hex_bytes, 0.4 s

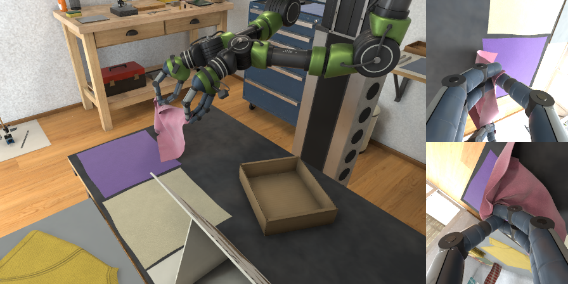R -169 469 905, -50 81 -30, 86 46 -20, 0, tips 0 -1 142, 12 3 145, -12 7 146. L -63 456 776, -43 88 -20, -70 -46 -54, 0, tips 0 3 145, 12 -3 146, -12 -6 149. Base. Camera 617, 1 58 82, 100 -1 0

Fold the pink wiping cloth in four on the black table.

8F29618497C68318E3FFF80080080080080080080080080085764987F7D883981AFFF800800800800800800800800800800800800
